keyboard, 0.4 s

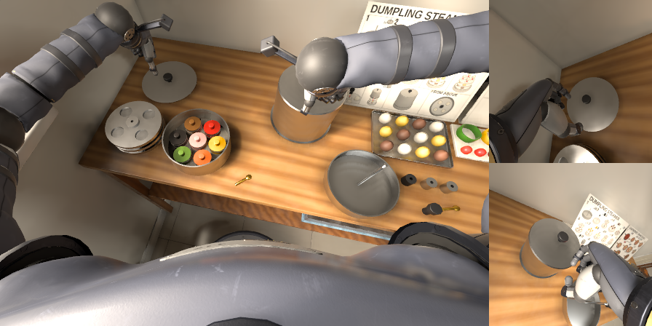R 164 431 347, 1 100 -1, 61 0 79, 13, tips 17 27 106, 17 66 108, 6 43 74, -10 40 66, -21 39 59. L -283 506 569, 0 100 -1, 22 -1 -98, 39, tips 15 -10 124, 15 -84 125, 6 -43 74, -10 -40 66, -21 -39 59. Base. Head -2 66. Camera 1517, 0 91 41, 100 0 0

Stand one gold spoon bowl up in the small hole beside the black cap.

R> d85 s22 e17 x4 thumb 0 1 0 index 0 -1 0 middle 0 1 -1 ring 0 0 -2 L> x1
